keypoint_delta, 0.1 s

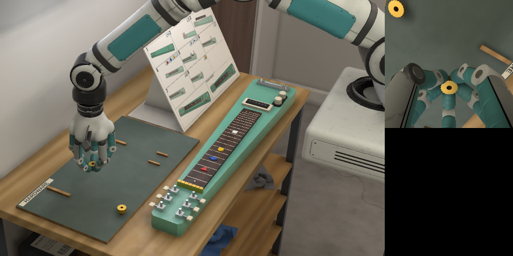R -204 886 1206, 0 100 0, -62 0 79, 16, tips 0 -16 146, 16 -5 146, 10 13 146, -9 13 146, -15 -5 146. Base. Camera 976, 2 54 84, 100 -4 0

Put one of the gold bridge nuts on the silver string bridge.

R540498549497500513508500484t500506497i489503494m495493495r506492494l511504494 B500500500
